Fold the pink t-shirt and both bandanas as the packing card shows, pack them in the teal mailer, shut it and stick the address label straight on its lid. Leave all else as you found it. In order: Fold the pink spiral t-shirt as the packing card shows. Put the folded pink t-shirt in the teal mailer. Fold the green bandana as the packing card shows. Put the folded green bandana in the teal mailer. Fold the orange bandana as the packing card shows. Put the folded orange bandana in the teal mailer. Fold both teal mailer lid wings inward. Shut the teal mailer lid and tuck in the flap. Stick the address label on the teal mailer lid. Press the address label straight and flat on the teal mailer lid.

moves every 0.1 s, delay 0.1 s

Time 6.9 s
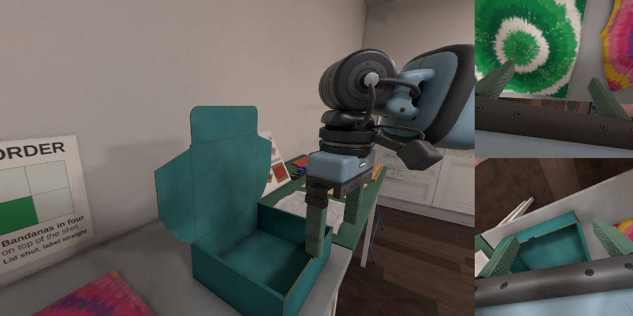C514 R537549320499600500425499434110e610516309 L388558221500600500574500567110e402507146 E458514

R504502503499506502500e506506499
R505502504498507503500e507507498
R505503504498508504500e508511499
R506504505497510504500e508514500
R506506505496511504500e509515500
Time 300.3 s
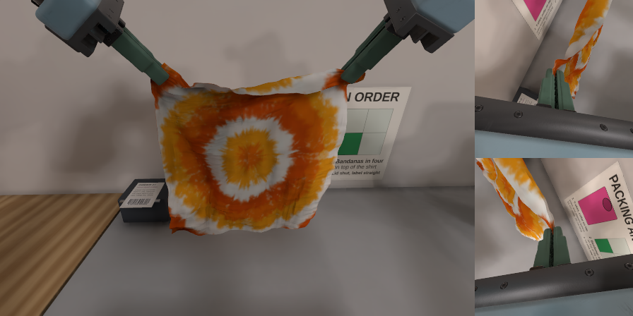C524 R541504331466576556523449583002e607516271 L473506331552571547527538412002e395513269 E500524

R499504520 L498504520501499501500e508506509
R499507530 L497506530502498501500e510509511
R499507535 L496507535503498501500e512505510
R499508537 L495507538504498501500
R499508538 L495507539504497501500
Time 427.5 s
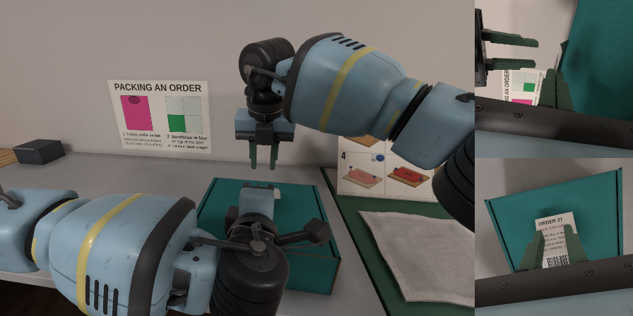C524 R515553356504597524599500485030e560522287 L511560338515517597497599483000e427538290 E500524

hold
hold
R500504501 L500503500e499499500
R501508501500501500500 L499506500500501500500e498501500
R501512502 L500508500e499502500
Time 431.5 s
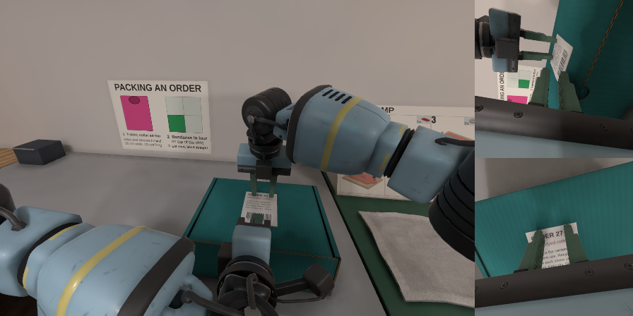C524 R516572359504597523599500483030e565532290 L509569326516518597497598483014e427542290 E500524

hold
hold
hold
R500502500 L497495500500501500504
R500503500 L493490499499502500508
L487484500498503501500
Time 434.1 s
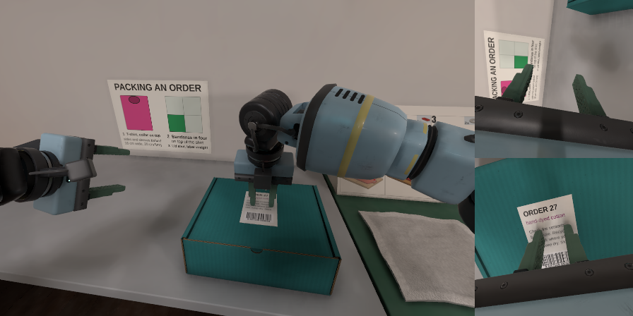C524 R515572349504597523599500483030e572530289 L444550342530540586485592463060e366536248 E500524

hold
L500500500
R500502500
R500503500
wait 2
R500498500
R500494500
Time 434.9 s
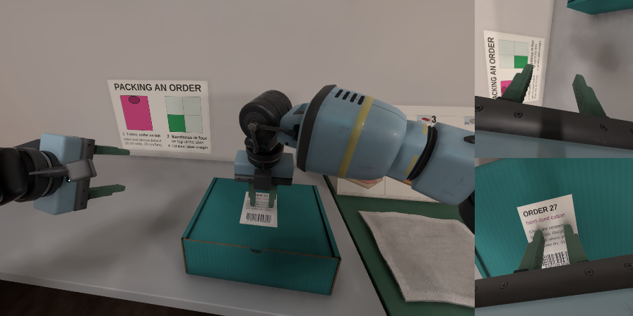C524 R515573349504597523599500483030e572530289 L444550342530540586485592463060e366536248 E500524

R499491497
R499492492
R498495487
R498498485
R498500485
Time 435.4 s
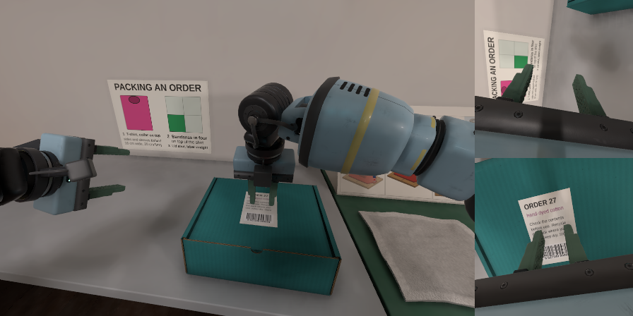C524 R514570345504597523599500483030e574528288 L444550342530540586485592463060e366536248 E500524

R498502486
R498503490
R499504494
R500505497
R500505499
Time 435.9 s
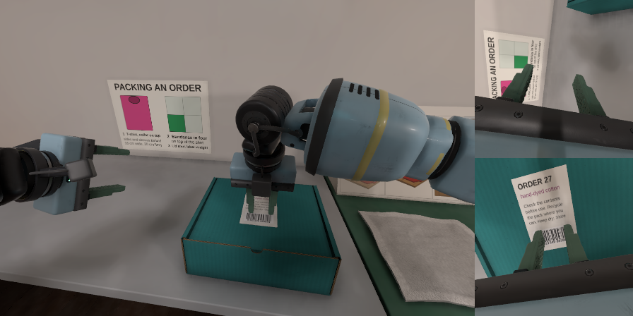C524 R514571340504597523599500483030e576528288 L444550342530540586485592463060e366536248 E500524

R500504500
R500504500
R500504500
R500503500
hold
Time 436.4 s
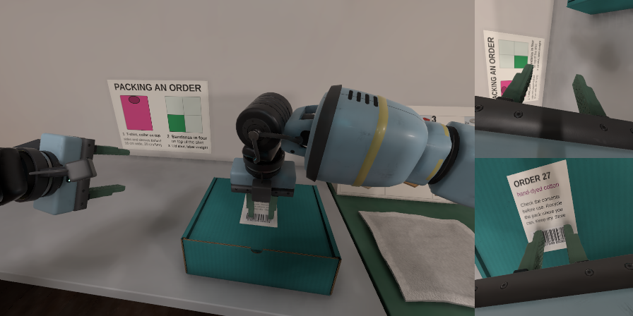C524 R514573340504597523599500483030e577529288 L444550342530540586485592463060e366536248 E500524

R500501500
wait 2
R500502500
hold
R500503500
R500503500
hold
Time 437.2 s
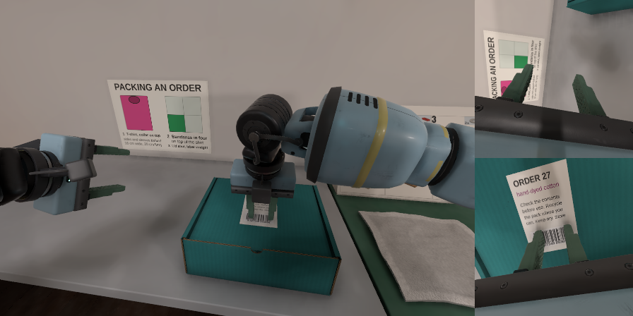C524 R514574340504597523599500483030e577530288 L444550342530540586485592463060e366536248 E500524

hold
R500498500
R500494500
R500489500
R500486500
R500485500
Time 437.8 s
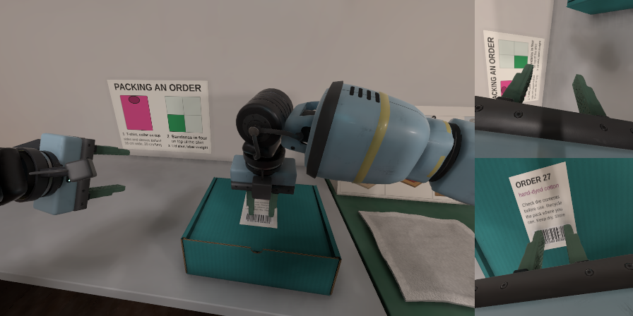C524 R514570340504597523599500483030e576528288 L444550342530540586485592463060e366536248 E500524

R500485500500500500509
R504485498
R510485495500500500512
R517484490
R524483486501500500509
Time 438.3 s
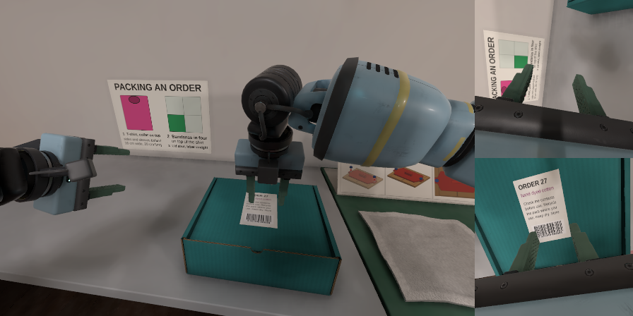C524 R518562337504597523599500483047e580524286 L444550342530540586485592463060e366536248 E500524

R530481482
R535481479501499500508
R538482477e540492481
R539482476501500499509e538491479
R539483476501500499500
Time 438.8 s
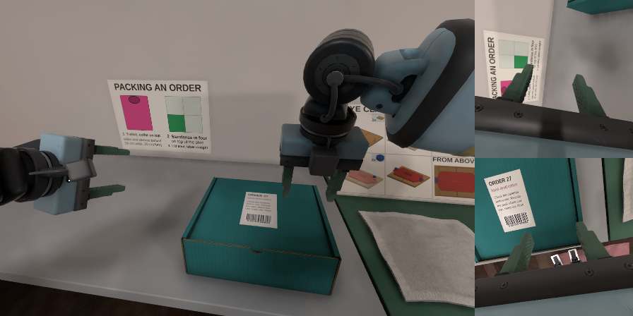C524 R536552326504597525599500484073e599520278 L444550342530540586485592463060e366536248 E500524

R539484476501500500508
R536486478501500500500
R532487481500500499509
R525490485500500499500
R518492489
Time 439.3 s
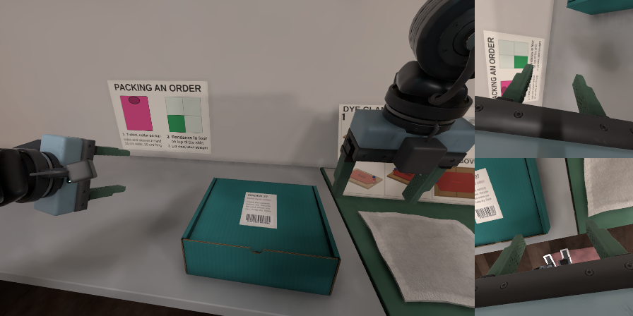C524 R554545315504596527599500484090e615520267 L444550342530540586485592463060e366536248 E500524

R510496494500500500500
hold
R500500500
hold
hold
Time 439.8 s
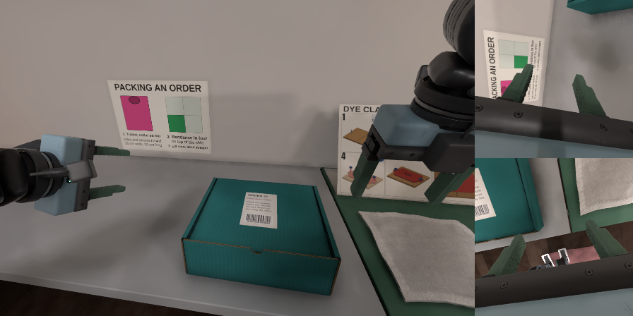C524 R557544313504596527599500484090e617520265 L444550342530540586485592463060e366536248 E500524

hold
hold
hold
hold
hold
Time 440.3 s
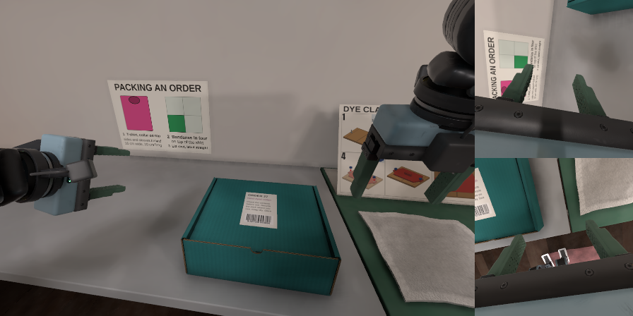C524 R557544313504596527599500484090e617520265 L444550342530540586485592463060e366536248 E500524

hold
hold
hold
hold
hold
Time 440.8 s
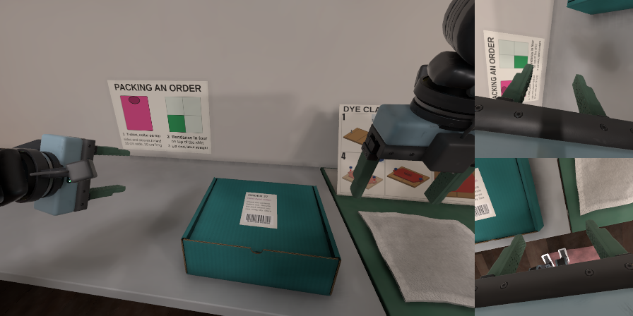C524 R557544313504596527599500484090e617520265 L444550342530540586485592463060e366536248 E500524

done
